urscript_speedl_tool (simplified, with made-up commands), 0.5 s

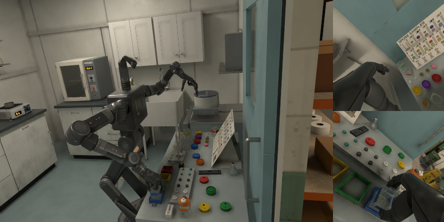R -143 804 1066, 0 100 1, 98 0 -22, 50, tips 15 14 124, 24 78 125, 6 79 125, -10 43 56, -22 42 51. L 139 464 1876, 0 100 0, -97 0 23, 96, tips 15 11 123, 24 -104 125, 6 -105 125, -10 -40 67, -21 -39 61. Base. Camera 867, -3 32 95, 99 10 0

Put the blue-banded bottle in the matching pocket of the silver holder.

right: speedl(in_tool([0.000, -0.001, -0.004, 0.00, 0.00, 0.00]), a=5)
right: rq_move(102)
right: set_thumb([0.001, -0.024, 0.002])
right: set_index([0.000, 0.015, 0.002])
right: set_middle([0.000, 0.015, 0.002])
right: set_ring([0.000, 0.000, 0.000])
right: set_little([0.000, 0.000, 0.000])
left: speedl(in_tool([0.010, -0.153, 0.133, 0.00, 0.00, -0.08]), a=5)
left: rq_move(58)
left: set_thumb([0.000, -0.031, 0.003])
left: set_index([0.000, 0.012, 0.001])
left: set_middle([0.000, 0.019, 0.000])
left: set_ring([-0.001, 0.001, -0.003])
left: set_little([-0.001, 0.000, -0.004])
set_base([0.000, 0.000, 0.000])
